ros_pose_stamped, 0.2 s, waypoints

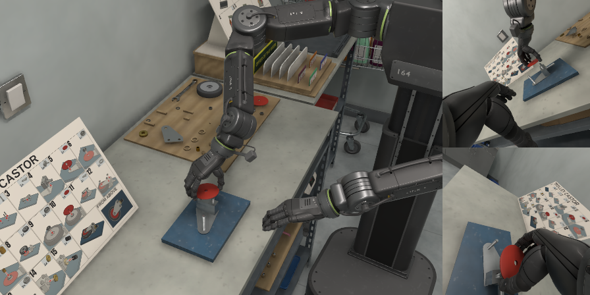R 569 -402 103, -1 0 -100, 86 -52 -1, 62, tips 12 2 104, 18 76 105, 3 78 105, -11 73 102, -23 73 92. L 589 -168 119, 12 -26 -96, -41 87 -29, 81, tips 13 10 103, 18 -89 104, 3 -90 105, -11 -90 102, -24 -88 86. Base. Camera 1316 100 938, -68 -41 -61, -52 85 0
right_pose: {position: {x: 0.5686, y: -0.4015, z: 0.1034}, orientation: {x: -0.871, y: -0.492, z: 0.004, w: 0.003}}
right_gripper: {position: 0.0617}
right_thumb: {thumb_x: 0.0124, thumb_y: 0.0023, thumb_z: 0.1039}
right_index: {index_x: 0.0176, index_y: 0.0757, index_z: 0.1052}
right_middle: {middle_x: 0.0034, middle_y: 0.0775, middle_z: 0.1051}
right_ring: {ring_x: -0.0108, ring_y: 0.0731, ring_z: 0.1020}
right_little: {little_x: -0.0230, little_y: 0.0732, little_z: 0.0917}
left_pose: {position: {x: 0.5887, y: -0.1677, z: 0.1194}, orientation: {x: -0.215, y: 0.965, z: -0.144, w: 0.032}}
left_gripper: {position: 0.0806}
left_thumb: {thumb_x: 0.0126, thumb_y: 0.0104, thumb_z: 0.1033}
left_index: {index_x: 0.0177, index_y: -0.0891, index_z: 0.1042}
left_middle: {middle_x: 0.0033, middle_y: -0.0896, middle_z: 0.1052}
left_ring: {ring_x: -0.0105, ring_y: -0.0901, ring_z: 0.1021}
left_little: {little_x: -0.0237, little_y: -0.0879, little_z: 0.0857}
base: {forward: 0.0000, left: 0.0000, turn_left: 0.000}

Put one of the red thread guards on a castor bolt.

right_pose: {position: {x: 0.6171, y: -0.3827, z: 0.0956}, orientation: {x: -0.847, y: -0.531, z: 0.002, w: 0.000}}
right_gripper: {position: 0.0470}
right_thumb: {thumb_x: 0.0126, thumb_y: 0.0065, thumb_z: 0.1043}
right_index: {index_x: 0.0175, index_y: 0.0745, index_z: 0.1053}
right_middle: {middle_x: 0.0034, middle_y: 0.0763, middle_z: 0.1048}
right_ring: {ring_x: -0.0103, ring_y: 0.0712, ring_z: 0.1020}
right_little: {little_x: -0.0235, little_y: 0.0729, little_z: 0.0913}
left_pose: {position: {x: 0.5886, y: -0.1676, z: 0.1195}, orientation: {x: -0.215, y: 0.965, z: -0.144, w: 0.031}}
